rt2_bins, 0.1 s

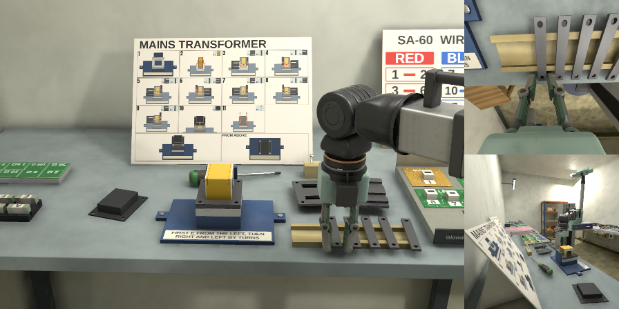R 440 -426 27, 0 0 -100, -100 0 0, 22. Base. Camera 566 285 505, 6 -91 -41, -100 -6 -2

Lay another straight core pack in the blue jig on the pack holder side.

0 128 128 128 128 128 128 255 128 128 128
